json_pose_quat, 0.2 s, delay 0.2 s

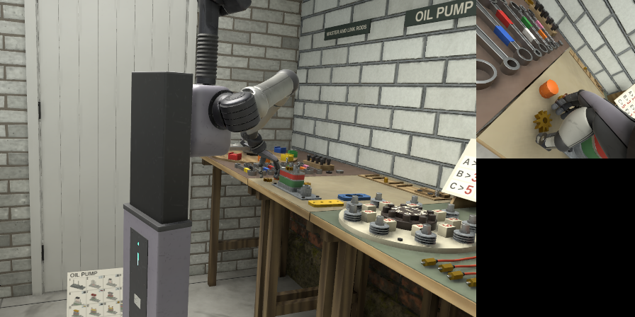R 448 123 875, 0 0 -100, 93 -36 0, 46, tips 12 10 104, 18 69 105, 3 69 105, -11 69 102. Base. Camera -648 -1105 1203, 60 79 -16, 80 -60 6
{"arm": {"position": [0.448, 0.123, 0.875], "rotation": [0.002, 0.824, 0.567, 0.001], "gripper": 0.046, "thumb": [0.012, 0.010, 0.104], "index": [0.018, 0.069, 0.105], "middle": [0.003, 0.069, 0.105], "ring": [-0.011, 0.069, 0.102]}, "base": [0.000, 0.000, 0.000]}

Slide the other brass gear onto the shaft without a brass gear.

{"arm": {"position": [0.448, 0.123, 0.864], "gripper": 0.047, "thumb": [0.013, 0.009, 0.104], "middle": [0.003, 0.068, 0.105]}}
